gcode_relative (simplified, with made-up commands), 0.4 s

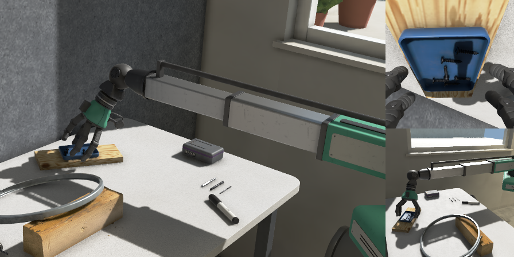R 668 837 794, -11 53 -84, -98 -22 0, 95, tips 18 -57 146, 18 54 147, -18 53 147, -18 -53 147. Camera -1051 852 1571, 91 -19 -38, -17 -98 8

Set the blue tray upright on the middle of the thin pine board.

G91 G1 X-0.1 Y0.4 Z24.7 A0.0 B0.0 C0.0 S92.9
M100 (ring) 0.0 -1.0 0.3
